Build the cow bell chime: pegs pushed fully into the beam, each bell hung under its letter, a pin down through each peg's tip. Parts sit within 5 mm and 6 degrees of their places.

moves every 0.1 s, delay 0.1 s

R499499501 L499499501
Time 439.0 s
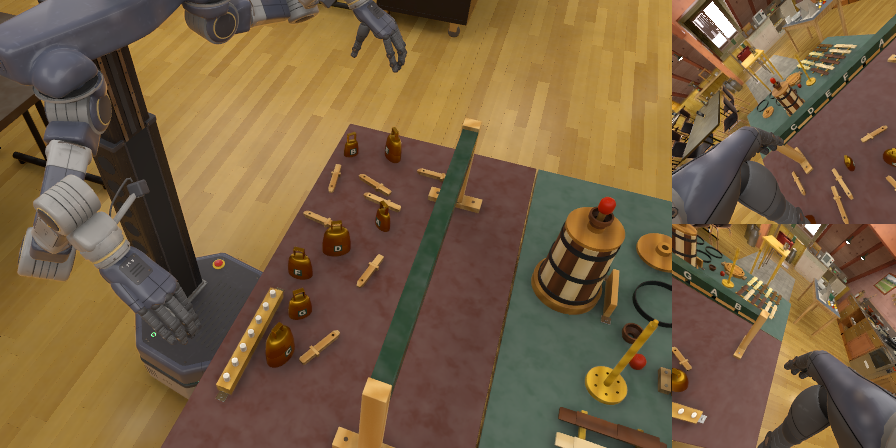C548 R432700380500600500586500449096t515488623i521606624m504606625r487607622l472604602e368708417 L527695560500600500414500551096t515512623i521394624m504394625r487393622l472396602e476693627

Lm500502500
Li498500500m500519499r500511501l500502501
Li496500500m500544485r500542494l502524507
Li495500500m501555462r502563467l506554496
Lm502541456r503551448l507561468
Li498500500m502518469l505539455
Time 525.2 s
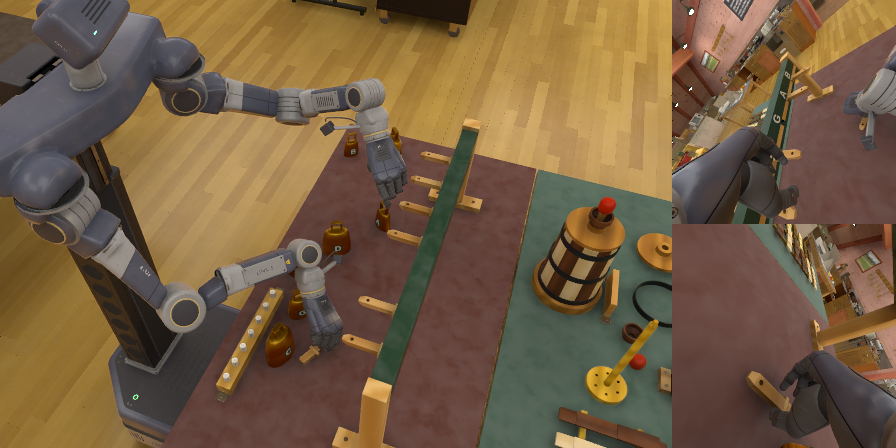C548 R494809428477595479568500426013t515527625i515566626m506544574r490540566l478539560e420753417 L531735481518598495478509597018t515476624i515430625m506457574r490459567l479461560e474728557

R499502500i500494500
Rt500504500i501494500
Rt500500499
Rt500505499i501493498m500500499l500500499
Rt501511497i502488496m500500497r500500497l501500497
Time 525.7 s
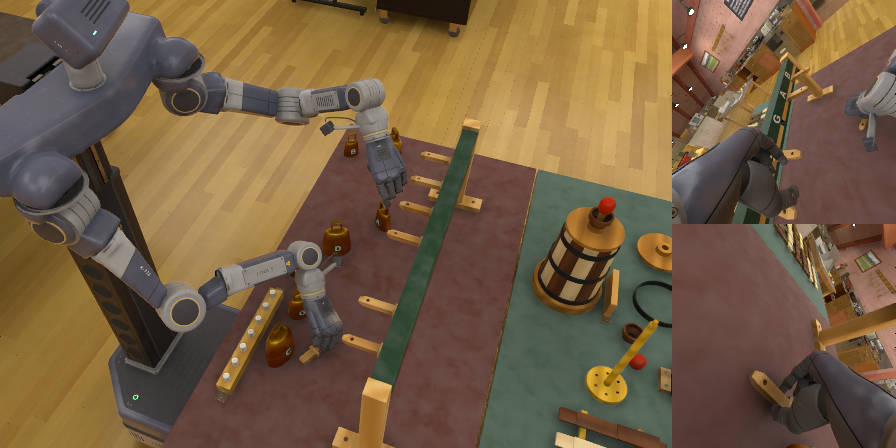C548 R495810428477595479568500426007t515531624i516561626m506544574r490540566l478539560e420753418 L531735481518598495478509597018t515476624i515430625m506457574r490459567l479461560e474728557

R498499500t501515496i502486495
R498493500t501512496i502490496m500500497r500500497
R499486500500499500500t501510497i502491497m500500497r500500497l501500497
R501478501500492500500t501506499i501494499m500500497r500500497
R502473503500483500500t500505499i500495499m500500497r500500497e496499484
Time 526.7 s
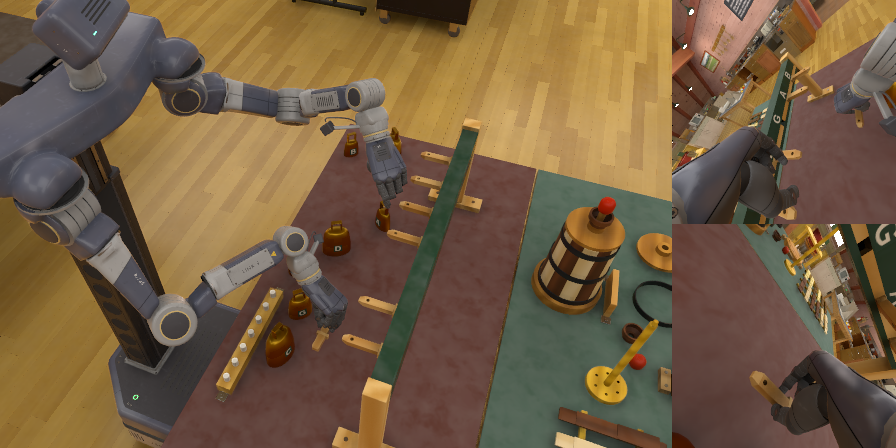C548 R499790432490595470595500469006t515531625i515560626m507544567r490541560l479540554e417752407 L531735481518598495478509597018t515476624i515430625m506457574r490459567l479461560e474728557

R513472510500470500500
R513472509500470500500t500507498i501493498e506487483
R513472509500470500500i501492498r499500499e507484483
R514472508500470500500t501508497m500500499l500500499e509483485
R514472508501470500500t501509497i501491497m500500498r499501498l500501498e510482486 L497500499
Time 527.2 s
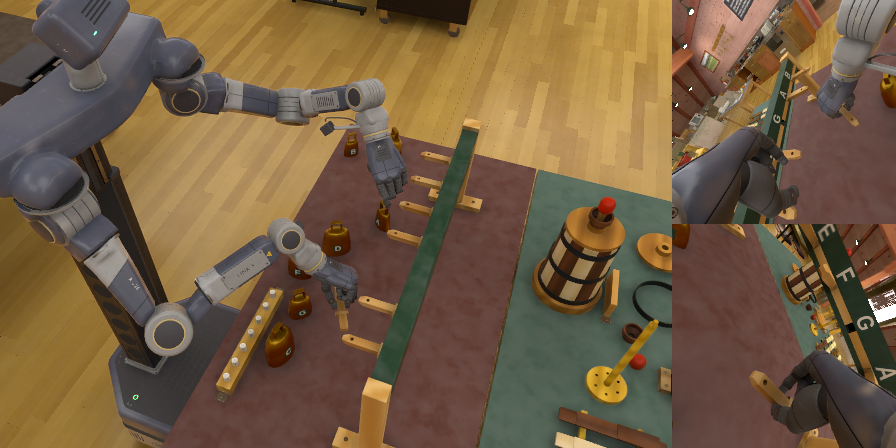C548 R508775437507595470597501525006t515532625i515560626m507544567r490541560l479540554e420745399 L531735481518598495478509597018t515476624i515430625m506457574r490459567l479461560e474728557

R514472507501471500500t501510497i502490496m500500497r500501498e512480487 L493504497500498500500e498502502
R515472507500470499500m500500497r500501498l500501498 L488508494499496501500
R515473506500470500500r500501498 L480515489498493502500
R515473506501470500500m500501498 L471522485498489502500
R515473506501471500500 L466526482498487503500
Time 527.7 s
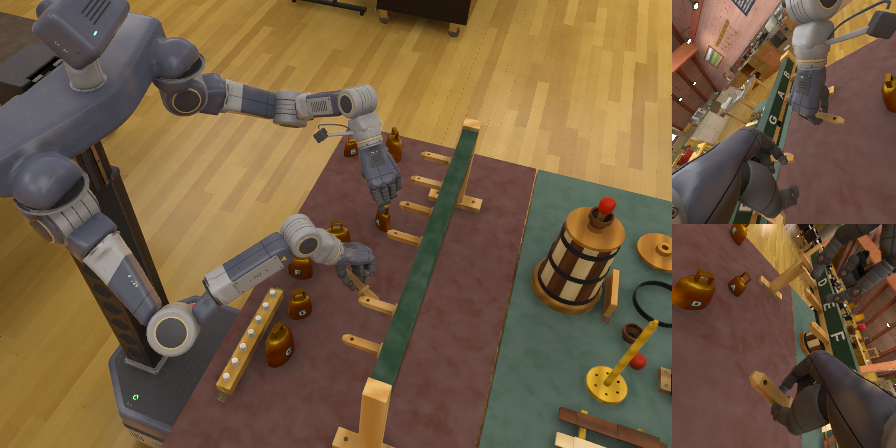C548 R517760441522595478569501573005t515532624i516560625m507544564r490543557l478542552e428733394 L525741478517598495470510595018t515476624i515430625m506457574r490459567l479461560e469735557

R515474505500473500500 L464527481497486503500
R513478504500479500500 L465528480496486503500
R509483503501486499500 L466529479496487503500
R504491502501493499500 L467529477497487503500
R500497500t502508498i501492498 L468528475497486502500e478523485
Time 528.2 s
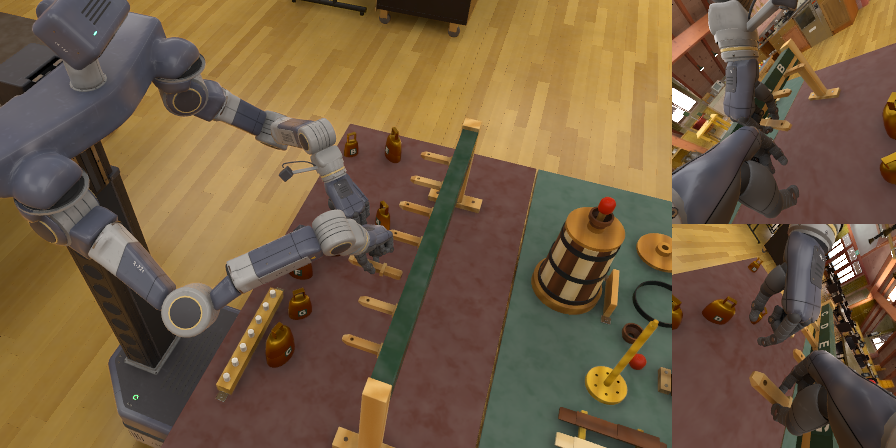C548 R525750444528595488538500593006t515532624i516560625m507545563r490543557l478542551e435724397 L508755468513599493448513585018t515476624i515430625m506457574r490459567l479461560e460748554

Rt501505499i500495499m500499501r500500501 L472527474496487502500e480520483
Rm500499503r500499502l501499502 L477525474496488501500
Rm500499504 L485519480498491501500
Rr500499502l501499502 L491512487499494501500
L496505494
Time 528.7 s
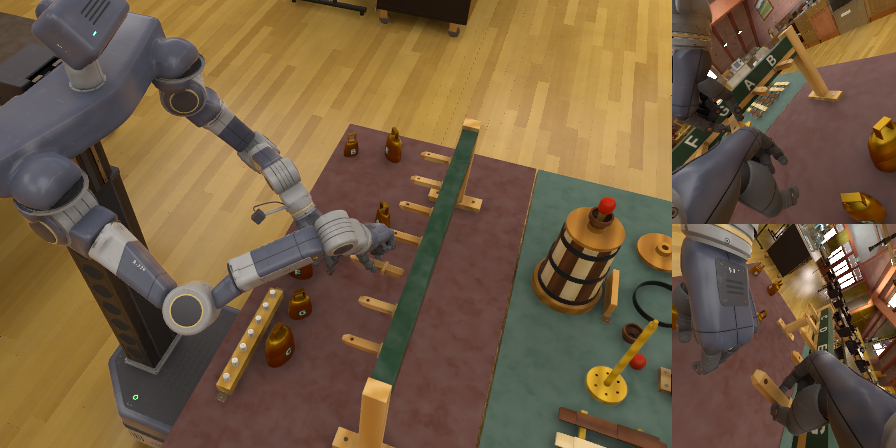C548 R525749444529595489536500593006t516532624i515561626m507544566r490542558l479541553e436723398 L495769454511599490430515569018t515476624i515430625m506457574r490459567l479461560e449759544

L498501498
hold
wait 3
L500500501
hold
hold
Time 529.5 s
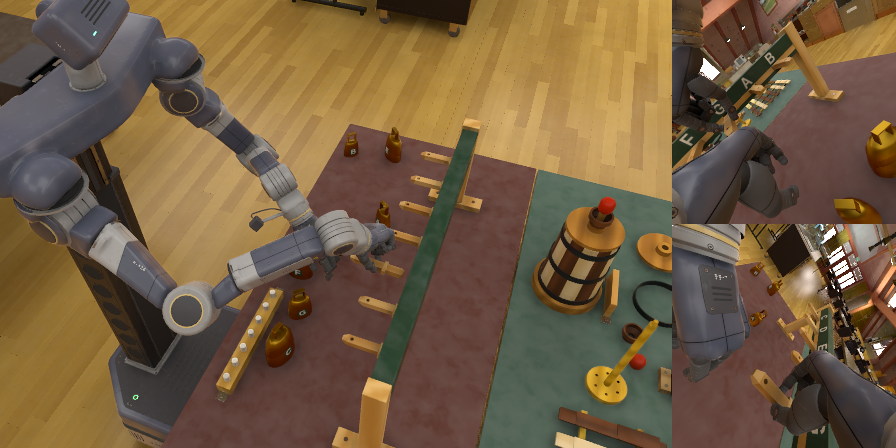C548 R525749444529595489536500593006t516532624i515561626m507544567r490542559l479540554e436723398 L494770453511599490429515568018t515476624i515430625m506457574r490459567l479461560e449759544

hold
R503500499499498499500 L507495497
R506502497498496497500 L515491494
R506501497 L516492493
R504500498500499499500 L514494495
